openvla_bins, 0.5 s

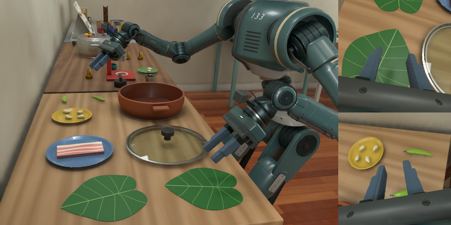R -289 -180 1251, -64 73 -24, -63 -32 71, 29. L 105 95 779, -75 66 8, -24 -39 89, 42. Base. Camera 466, 5 -92 -38

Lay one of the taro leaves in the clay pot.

128 128 128 128 128 128 67 130 131 126 128 127 127 97 128 128 128
